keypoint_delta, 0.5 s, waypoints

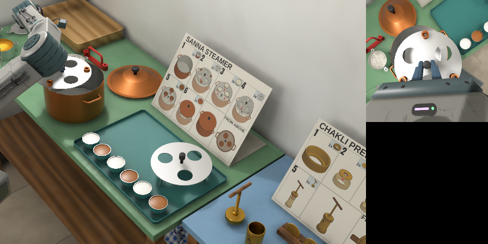R -336 1067 1558, 42 90 8, 19 1 -98, 19. Camera 1271, 5 64 77, 100 -8 0

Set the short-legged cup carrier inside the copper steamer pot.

R522513530507500480500499517
